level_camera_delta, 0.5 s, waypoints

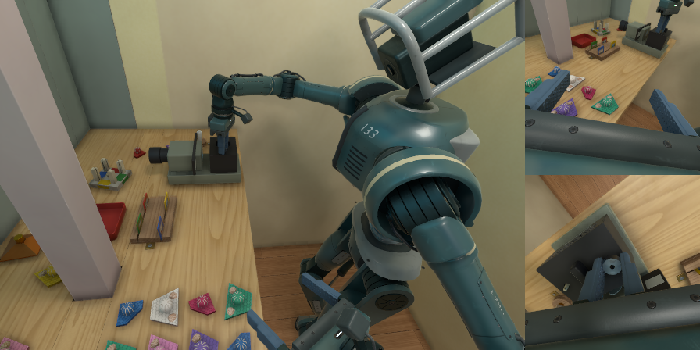R -97 485 790, -1 100 2, -21 2 -98, 22. L 64 423 234, -62 26 74, 78 9 62, 110. Base. Camera 1547, 4 60 80, 100 -7 0

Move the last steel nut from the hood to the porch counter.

R500498499501377498492 L500500500 B500500500
